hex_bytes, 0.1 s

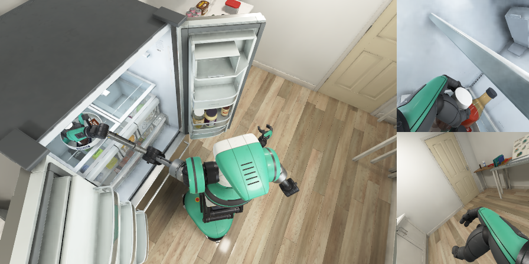R 569 1384 827, -14 42 89, 99 0 15, 54, tips 15 12 124, 24 81 125, 7 82 125, -10 40 66, -21 39 60. L -649 972 561, -68 34 65, 70 1 72, 22, tips 14 -26 123, 24 -60 124, 5 -65 124, -10 -44 56, -22 -41 51. Base. Camera 1615, 4 87 49, 100 -4 0

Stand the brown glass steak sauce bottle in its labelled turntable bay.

8008008008008008006F48008008008008008008008008008008008008008008007F4804803800800800EDB800800800800800800800800800800800800800800800800800800
